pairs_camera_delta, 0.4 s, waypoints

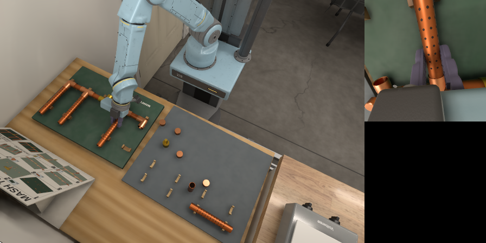R -258 8 938, -26 75 61, -88 -44 16, 20. Base. Camera 883, 7 -47 -88

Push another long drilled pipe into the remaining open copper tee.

position x=+2 y=-4 z=+2 rotation rx=-0.1 ry=-0.1 rz=+0.0 grip=-20
